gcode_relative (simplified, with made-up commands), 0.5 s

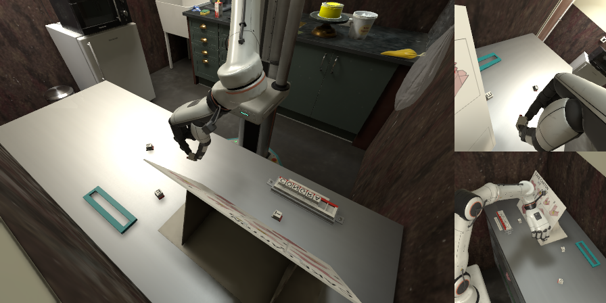R 568 157 127, 2 -1 -100, 15 -99 1, 5, tips 21 47 176, 23 82 178, 9 63 89, -14 60 80, -31 59 72. Base. Camera 868 496 585, -57 -40 -72, -58 81 1

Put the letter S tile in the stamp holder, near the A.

G91 G1 X-61.5 Y125.4 Z-0.2 A0.0 B2.0 C-26.9 S0.0
